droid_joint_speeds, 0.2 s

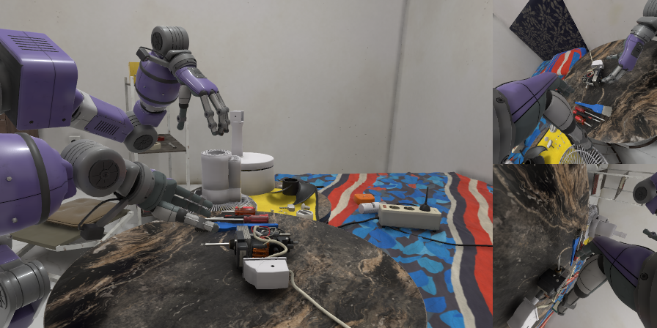R joints 119 0 -87 86 -103 31 89, 545 297 133, 62 64 -44, -77 58 -24, 96, tips 15 -12 123, 21 106 124, 4 106 125, -13 107 122. L joints 21 59 79 129 87 -107 9, 373 447 271, 0 0 -100, -100 0 0, 96, tips 15 12 123, 21 -106 124, 4 -106 125, -13 -107 122. Torso joints 52. Camera 960 -124 375, -60 77 -23, 79 62 2

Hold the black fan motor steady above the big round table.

[-0.11, -0.05, -0.06, -0.16, -0.01, -0.32, 0.67, 0.00, 0.000, 0.000, 0.000, 0.000, 0.000, 0.000, 0.000, 0.000, 0.000, 0.000, 0.000, 0.000, 0.00, 0.01, 0.00, 0.00, 0.00, 0.00, 0.00, 0.00, 0.000, 0.000, 0.000, 0.000, 0.000, 0.000, 0.000, 0.000, 0.000, 0.000, 0.000, 0.000, -0.002]
